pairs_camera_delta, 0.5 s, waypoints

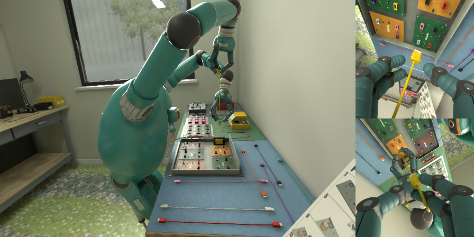R 184 -213 852, -3 79 62, -84 -36 41, 0, tips 0 -10 144, 12 14 147, -12 1 143. L 215 0 967, -18 95 -25, 98 20 2, 25, tips 0 21 145, 12 -21 146, -12 -20 147. Base. Camera 501, -8 -96 -28

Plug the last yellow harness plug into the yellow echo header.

R: position x=+1 y=+0 z=+0 grip=-1 thumb thumb_x=+0 thumb_y=+7 thumb_z=-3 index index_x=+0 index_y=-12 index_z=-5 middle middle_x=+0 middle_y=-1 middle_z=-1 | L: position x=+0 y=+10 z=+1 rotation rx=-0.1 ry=+0.1 rz=+0.0 grip=-3 thumb thumb_x=+0 thumb_y=-1 thumb_z=+0 index index_x=+0 index_y=+2 index_z=+0 middle middle_x=+0 middle_y=+1 middle_z=+0 | base forward=+0 left=+0 turn_left=+0.0
